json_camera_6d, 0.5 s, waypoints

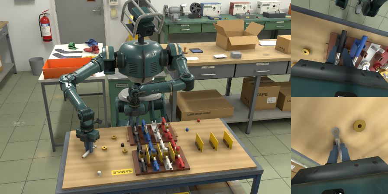R -291 273 1447, 0 90 44, 91 19 -37, 13. L -64 158 1604, -2 90 43, 99 -6 16, 21. Base. Camera 903, 0 -90 -44
{"right": {"position": [-0.291, 0.273, 1.447], "rotation": [0.414, -0.399, 0.818, 0.910, 0.186, -0.370], "gripper": 0.013}, "left": {"position": [-0.064, 0.158, 1.604], "rotation": [-0.170, -0.430, 0.887, 0.985, -0.059, 0.161], "gripper": 0.021}, "base": [0.000, 0.000, 0.000]}

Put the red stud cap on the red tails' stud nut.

{"right": {"position": [-0.213, 0.215, 1.471], "rotation": [0.843, -0.235, 0.484, 0.538, 0.372, -0.757], "gripper": 0.008}, "left": {"position": [-0.011, 0.128, 1.606], "rotation": [-0.162, -0.431, 0.888, 0.987, -0.055, 0.153], "gripper": 0.031}, "base": [0.000, 0.000, 0.000]}
